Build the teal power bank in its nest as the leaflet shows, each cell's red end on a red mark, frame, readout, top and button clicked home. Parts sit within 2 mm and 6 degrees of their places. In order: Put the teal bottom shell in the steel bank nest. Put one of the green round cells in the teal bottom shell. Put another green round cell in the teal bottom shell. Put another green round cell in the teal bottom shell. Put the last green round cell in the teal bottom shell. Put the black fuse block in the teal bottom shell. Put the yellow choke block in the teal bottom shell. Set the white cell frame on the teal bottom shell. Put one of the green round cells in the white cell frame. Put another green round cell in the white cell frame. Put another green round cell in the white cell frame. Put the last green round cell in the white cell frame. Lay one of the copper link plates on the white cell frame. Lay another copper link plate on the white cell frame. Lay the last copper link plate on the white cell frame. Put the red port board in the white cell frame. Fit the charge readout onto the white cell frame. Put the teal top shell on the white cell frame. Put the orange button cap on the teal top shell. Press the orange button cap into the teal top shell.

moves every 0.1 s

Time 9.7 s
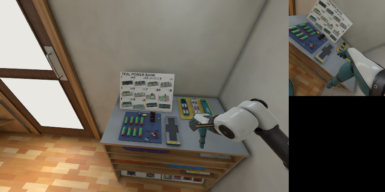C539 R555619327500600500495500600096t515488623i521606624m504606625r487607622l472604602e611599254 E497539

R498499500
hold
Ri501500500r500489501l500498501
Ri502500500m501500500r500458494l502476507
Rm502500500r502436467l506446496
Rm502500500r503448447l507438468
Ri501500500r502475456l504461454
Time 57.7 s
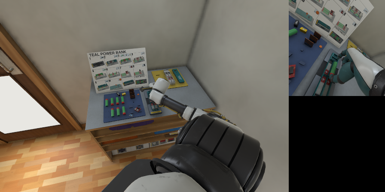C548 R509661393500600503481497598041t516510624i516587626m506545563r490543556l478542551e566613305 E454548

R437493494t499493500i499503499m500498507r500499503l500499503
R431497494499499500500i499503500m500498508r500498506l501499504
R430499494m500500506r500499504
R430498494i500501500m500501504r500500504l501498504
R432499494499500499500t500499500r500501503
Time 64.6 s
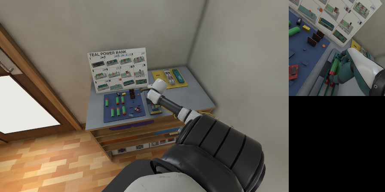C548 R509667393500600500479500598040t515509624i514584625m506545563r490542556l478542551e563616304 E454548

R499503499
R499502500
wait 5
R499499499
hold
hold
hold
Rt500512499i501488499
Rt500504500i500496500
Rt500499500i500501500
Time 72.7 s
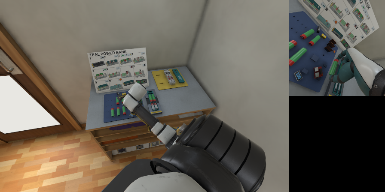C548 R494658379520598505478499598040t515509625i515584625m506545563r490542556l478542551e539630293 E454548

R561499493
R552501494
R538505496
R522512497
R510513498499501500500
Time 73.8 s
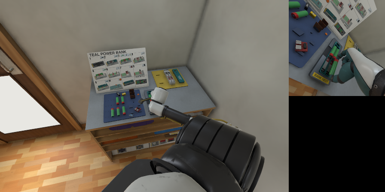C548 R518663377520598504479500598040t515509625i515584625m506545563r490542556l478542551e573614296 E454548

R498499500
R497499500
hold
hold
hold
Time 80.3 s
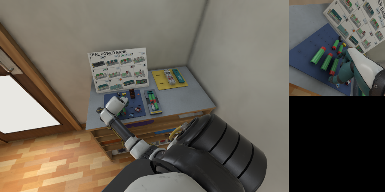C548 R463671367520598504479500598047t515505625i515589626m506544574r490540566l479539559e507633279 E454548

Rt500504500i500496500
Rt500504500i500496500
Ri500496500
Rt500499500i499500500
Rt500504500i500495500m500500499
Rt500510500i501489500m500500497r500500497l500500498
Rt500515499i501485499l501500497
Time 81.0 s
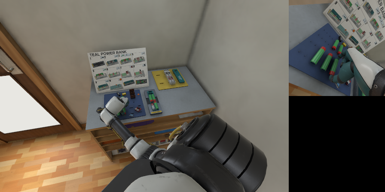C548 R463671367520598504479500598041t515508625i515584626m506544573r490540565l479539559e507633279 E454548

R500491499500499500500m500500497r500500497
R501479499500497500500t501515499i501486499m500500497r500500497l501501497
R503469498500493500500m500500497r500500497
R506468495500486500500m500500497l500500498
R510474493500478500500m500500497r500500497l500500498
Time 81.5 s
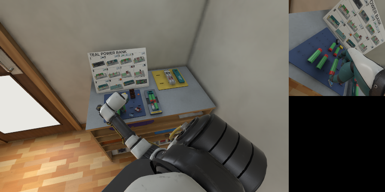C548 R464663367520598505473500596040t515509625i515584626m506544569r490540561l479540555e508634279 E454548

R514481492500470500500
R516488492500466500500m500500497r500501498l500501498
R517493491500464500500
R517496491500463500500
R516498491500463500500t500515499m500501498r499501499l500501499
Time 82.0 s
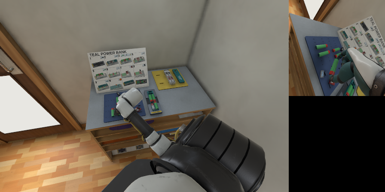C548 R472656364514598517423500564040t515509625i515584626m506544565r491541558l479540552e532634284 E454548

R516499491499463501500
R517499491499463501500
R517499491499465500500r500501499l500501499
R515499492499467500500
R512499494499472501500
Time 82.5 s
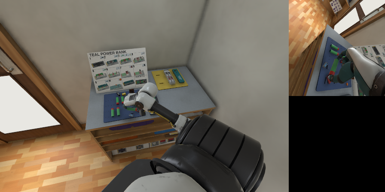C548 R479656360502598521400501507040t515509625i515584626m506545563r490542556l478542551e561620299 E454548

R510501496499478501500
R507501498499486501500
R503501499499493500500
hold
hold
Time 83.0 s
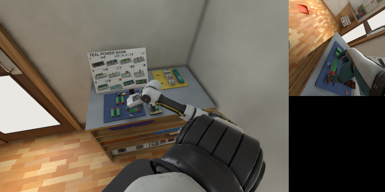C548 R482657358497598520401500485040t515509625i515584626m506545563r490542556l478542551e569612305 E454548

hold
hold
hold
R498499500
hold
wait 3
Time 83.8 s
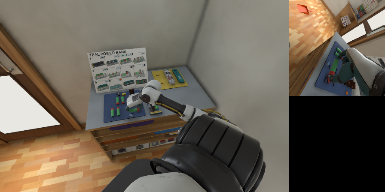C548 R482657359497598520401500485040t515509625i515584626m506545563r490542556l478542551e568612305 E454548

B503493503
B508481507
B513468512
B517457517
B520450520
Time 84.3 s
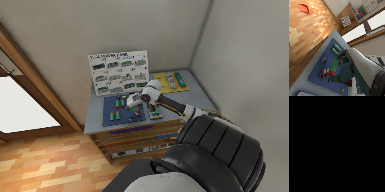C548 R482657360497598521401500485040t515509625i515584626m506545563r490542556l478542551e569612307 E454548

B522446521
B522447521
B519452519
B516460516
B512471512
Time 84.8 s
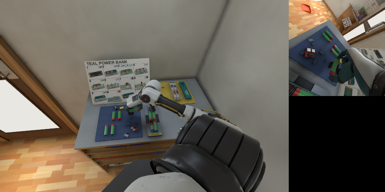C548 R481657358497598520401500485040t515509625i515584626m506545563r490542556l478542551e567612303 E454548

B507484506
hold
hold
hold
hold
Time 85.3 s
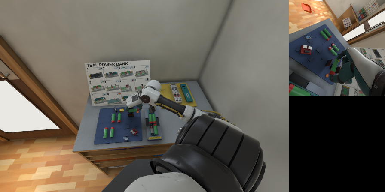C548 R481657358497598521401500485040t515509625i515584626m506545563r490542556l478542551e568613305 E454548

hold
hold
hold
hold
hold
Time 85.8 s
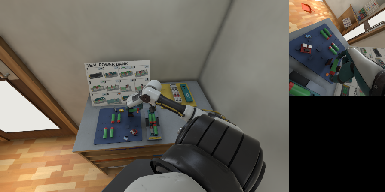C548 R482657359497598520401500485040t515509625i515584626m506545563r490542556l478542551e568612305 E454548

R503497495500494498500
R508496491500487496500
R513496487500478494500
R516498483499473492500
R519498480497468492500
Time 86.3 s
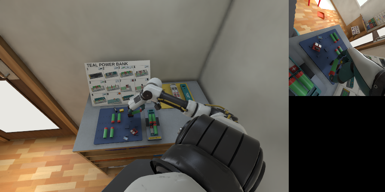C548 R487657354499598520408507460040t515509625i515584626m506545563r490542556l478542551e571607309 E454548

R520498478496466493500
R521498478496464495500
R522498478495464497500
R523498478495464500500
R524499478495464502500
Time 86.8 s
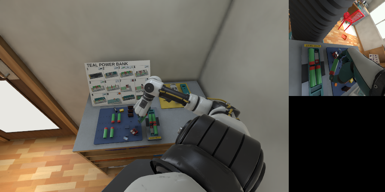C548 R497656343496599512448508415040t515509625i515584626m506545563r490542556l478542551e572602313 E454548

R523499478495465505500
R522500478495465506500
R521502481497469507500
R517507484498474507500t502515499r500501499
R512514489498482505500
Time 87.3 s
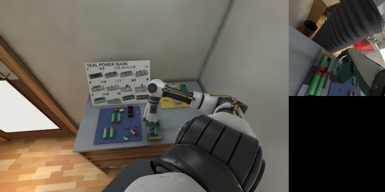C548 R508658334481598501499501400040t515509625i515584626m506545563r490542556l478542551e576597313 E454548

R506518493499489502500
R502513496
R500504498500499500500
hold
hold
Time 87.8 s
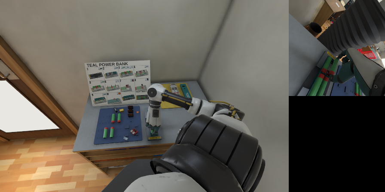C548 R509663332479598498509500400040t516509625i515584626m506545563r490543556l478542551e575602310 E454548

hold
R499501499504499500500
R499503499508499500500
R499504498510499501500t500515499
R499503498509500501500
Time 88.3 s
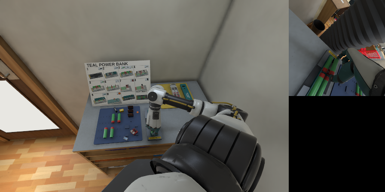C548 R509665332478597507510510401040t516509625i515584626m506545563r490543556l478542551e577602308 E454548

R499502498
R499501499502500500500
R499501499
R499502499
R499502498
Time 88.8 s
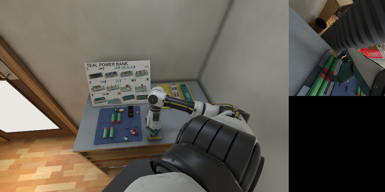C548 R510666331478597510510513401040t516509625i515584626m506545563r490543556l478542551e578602307 E454548

hold
hold
R499499499
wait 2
Rt500507500i501493500
Rt500501500i500500501
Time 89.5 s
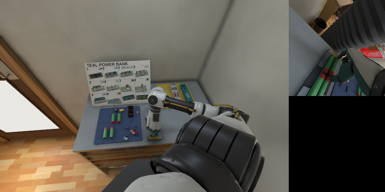C548 R509667331478597510510513401041t516509625i515584626m506545563r490543556l478542551e578602306 E454548

Rt500498500i500502500
Rt500496500i500504500
Rt500494500i500506499m500499503r500499502l500499501
Rm500500506r500498506l501497503
Rm500500506r500499504l500499504
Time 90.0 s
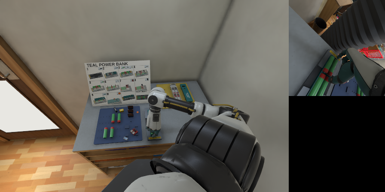C548 R509666331478597510510513401050t516502625i515591625m506544567r490541559l478540553e578602306 E454548

Rt500499500m500500506r500497504l500499503
R498495500500501500500m500499505r500499505l500501504
R496489501500503499500m500499504l501499505
R492487504500508498500m500500503l501499504
R487491507499514498500r500500502
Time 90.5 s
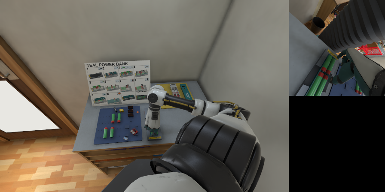C548 R508663332480597512503513401051t515502625i515591625m506544574r490540565l479539559e578600308 E454548

R482496510499521497500r500500501
R477499512498526496500
R474499513498529496500
R475499513498528496500
R479499512498524497500
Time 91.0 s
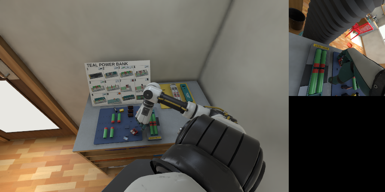C548 R498663339493599514460510409051t515502625i515591625m506544574r490540566l479539559e570609307 E454548

R483501510498519498500
R489501506499512499500
R494501502
hold
hold
R499498499500500500500
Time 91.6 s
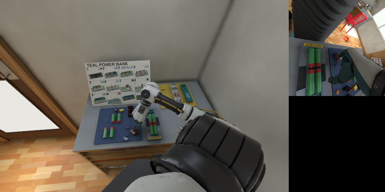C548 R494664341496599513448509415051t515502625i515591625m506544574r490540566l479539559e566613306 E454548

hold
hold
R495491502500505499500t500504500i500493500
R491484505499510499500t500511500i500487500
R484484509498518498500i500487500
R479490512497525498500t500510500i500495500
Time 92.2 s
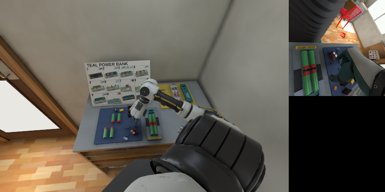C548 R490659343501599512434509426035t516511625i515579625m506544574r490540566l479539559e565612308 E454548

R474496515496531498500t500499500i500499500
R471498517495534498500t500503500i500494500m500500499r500501499l500500499
R469499519494536499500i500498500m500499500r500501500l500500501
R469499519494537500500m500499500r500500501
R471499519495537500500i500499500r500500501l500500501
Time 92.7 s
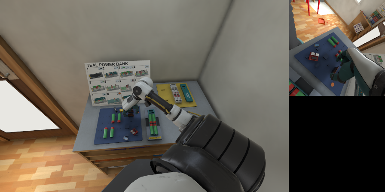C548 R476659352506600499403506475030t515515625i515577625m506543574r490540566l479539560e552620306 E454548

R471498519495537501500t500507499i501492499m500500498r500500499l500500498
R471498518495536502500t500503500i500497500m500501500r499500500l500500499
R471499518495536502500t500501500i500503500
R471499518496537502500r500500501l500500501
R471499518496538503500
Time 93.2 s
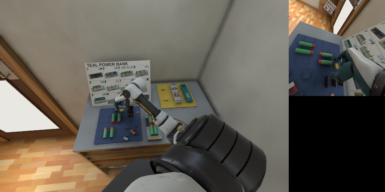C548 R462659361499599487407504537028t515518625i515576625m506544574r490540566l478539559e537627301 E454548

R472499518497537504500
R473500517498536504500
R476502515499532504500
R481507511499526503500
R487513508500518502500
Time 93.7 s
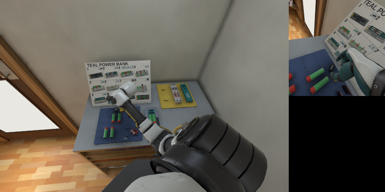C548 R450661369485598487439501579028t515517625i515577625m506544574r490540566l478539560e520631294 E454548

R492518504500511501500
R497513501
hold
R500499499501500500500
hold
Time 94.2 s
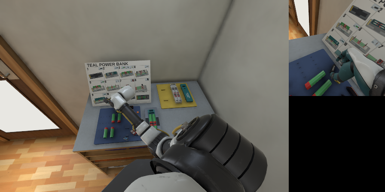C548 R448665370483598488444501583028t515517625i515577625m506544574r490540566l478539560e517632292 E454548

hold
hold
hold
R501498499
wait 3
R500503498
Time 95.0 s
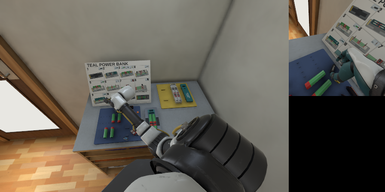C548 R449665370483598488444501583028t515517625i515577625m506544574r490540566l478539560e517632292 E454548

R500508498
R500510498500501501500
R500508499
R500507499
R500506499
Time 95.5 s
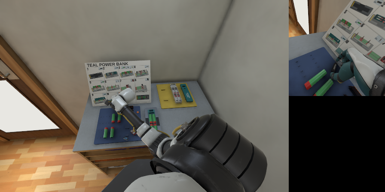C548 R449670370482598488445500583028t515517625i515577625m506544574r490540566l478539560e517632291 E454548

hold
hold
hold
Rt500506500i500496500
hold
Rt500506500i500496500
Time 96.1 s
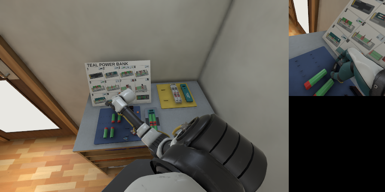C548 R449671370482598488445500583025t515520625i515575625m506544574r490540566l478539560e517632290 E454548

Rt500505500i500496500
Rt499505500i499496500
Rt499500500i499500500
R500499499t500508498i500493499m500500499r500500499l501500499
Rt501515495i502485496m500500497r500500497l501500497
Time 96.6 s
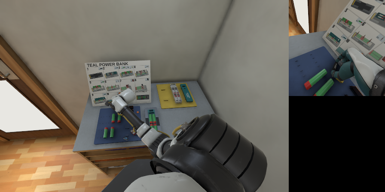C548 R449671370482598488445500583018t515525624i515572625m506544573r490540566l479539559e517632290 E454548

R500497499t502521493i503479494
R502486499500499500500t502520494m500500497r500500497
R506474498501497500500t502521494i503479494m500500497r500500497l501500497
R518468497501491500500m500500497
R531470495500484500500m500500497r500500497
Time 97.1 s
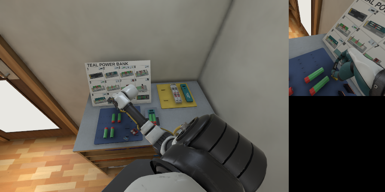C548 R454662369483598488438499579017t515526624i516571625m506544569r490540561l479539555e522632293 E454548

R546478494500477500500m500500497r500500497l500500498
R557487492499471500500
R562494491499468500500m500500497r500501497l500501498
R563496490499467500500
R562498489499468500500
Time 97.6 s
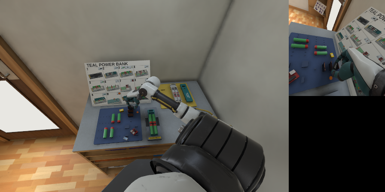C548 R481658365492598481408500539017t515526624i516571625m506544564r491541557l479540552e560615307 E454548

R563498490499467500500m500501498r499501499l500501499
R560499491499469500500
R553499493499473500500
R541504495499479500500r500501499l500501499
R526511497499487500500
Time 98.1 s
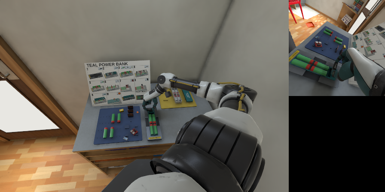C548 R506659362501598479400500498017t515526624i516571625m506545563r490542557l478541551e579585318 E454548

R513513497499493500500
R504508498500497500500
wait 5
R499498500
hold
hold
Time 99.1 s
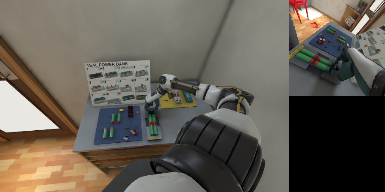C548 R509663361502598479400500491017t515526624i516571625m506545563r490542556l478542551e578588317 E454548

hold
R500501501495501497500
R500503502491501495500
R499505502489501494500
R499504502490500494500
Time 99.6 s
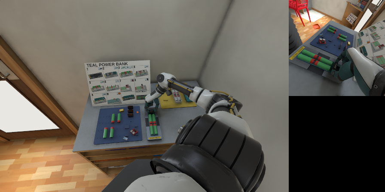C548 R510664362508594468400505492017t515526624i516571625m506545563r490542556l478542551e572597317 E454548

R499503500494500496500
R499502499
R500502499
R499502499
R498501499
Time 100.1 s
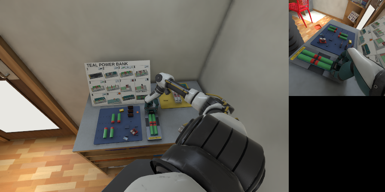C548 R509666362510593464401507492017t515526624i516571625m506545563r490542556l478542551e568602317 E454548

R498500499500500502500
R499500499500501504500
R501500500500501506500
R501499500501501505500
R501499500504500503500
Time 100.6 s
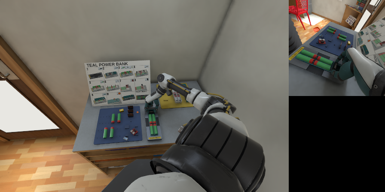C548 R509667362503594465400501493017t515526624i516571625m506545563r490542556l478542551e569600317 E454548

R500499497510500501500
R501499495516500501500
R500500495513500501500
R500501496
hold
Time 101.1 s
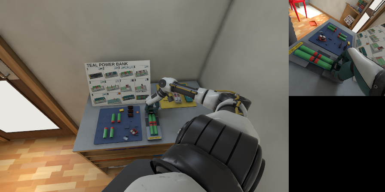C548 R510668361502598481400500493017t515526624i516571625m506545563r490542556l478542551e577593315 E454548

Rt503520494r500501500
hold
hold
Rt502515496i502484496
Rt500505499i500495499
Rt500499500i500501500
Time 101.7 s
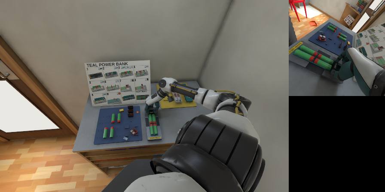C548 R510668361502598481400500493018t516526624i516571625m506545563r490543556l478542551e577593315 E454548

Rt500497500i500503500
Rt500495500i500505500
hold
Rt500495500i500502500m500499502r500499502l500499501
Rt500496500m500499506r500498503l500498503
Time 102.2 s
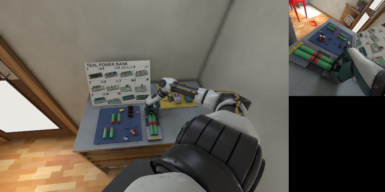C548 R510668361502598481400500493026t516520624i515577625m506545563r490543556l478542551e577593315 E454548

R499496500r500498506l501498506
R497487500m500500506r500500505
R491477500500499500500m500500506r500499503
R473478502500497500500r500500502l500500502
R454485505499494500500m500500503r500500502l500500502
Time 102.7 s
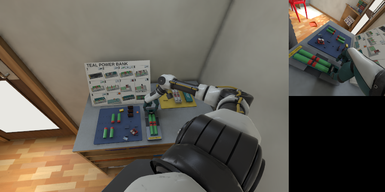C548 R506661362502598481400500491028t516517624i516577625m506544573r490541563l479540557e577591317 E454548

R438493508499492500500r500500502
R431497510500492500500m500500501r500500502l500500502
R428499509500491500500
R431499508500491499500r500500502
R439500506500492499500
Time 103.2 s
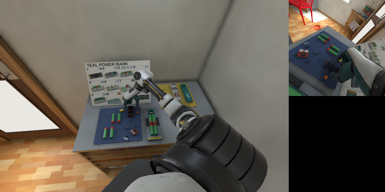C548 R474660366504598480403500477028t516517624i516577625m506544574r490541565l478539559e536617317 E454548

R450502505500494500500
R467509503500496500500
R483514501501497500500
R495512499501499500500
R498504499
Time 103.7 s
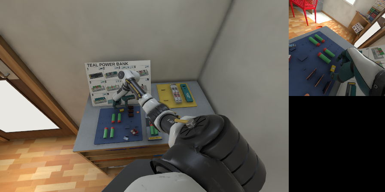C548 R459665368506598479404500470028t516517624i516577625m506544574r490541566l479539559e516616318 E454548

hold
hold
hold
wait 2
R501498498
hold
